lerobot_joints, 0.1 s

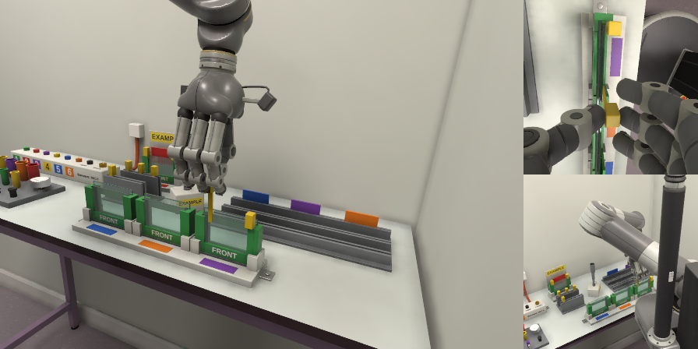R joints -68 56 -78 123 35 79 99, 463 46 160, -12 -5 -99, -95 -28 13, 10, tips 0 -17 175, 30 14 177, 0 17 178, -30 14 177. Torso joints 821. Camera 120 -325 328, 76 58 -30, 62 -78 7
{"j1.pos": -67.9, "j2.pos": 55.7, "j3.pos": -77.7, "j4.pos": 122.7, "j5.pos": 35.1, "j6.pos": 78.6, "j7.pos": 99.4, "grip.pos": 7, "thumb_x.pos": 0.0, "thumb_y.pos": -17.1, "thumb_z.pos": 174.7, "index_x.pos": 30.3, "index_y.pos": 14.0, "index_z.pos": 176.9, "middle_x.pos": 0.0, "middle_y.pos": 16.7, "middle_z.pos": 178.1, "ring_x.pos": -30.3, "ring_y.pos": 13.8, "ring_z.pos": 177.0, "t1.pos": 820.8}

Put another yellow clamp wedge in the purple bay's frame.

{"j1.pos": -68.5, "j2.pos": 56.7, "j3.pos": -76.7, "j4.pos": 123.3, "j5.pos": 37.1, "j6.pos": 77.8, "j7.pos": 99.7, "grip.pos": 0, "thumb_x.pos": 0.0, "thumb_y.pos": -14.5, "thumb_z.pos": 173.8, "index_x.pos": 30.3, "index_y.pos": 13.9, "index_z.pos": 176.9, "middle_x.pos": 0.0, "middle_y.pos": 11.9, "middle_z.pos": 176.2, "ring_x.pos": -30.3, "ring_y.pos": 13.7, "ring_z.pos": 177.0, "t1.pos": 820.7}
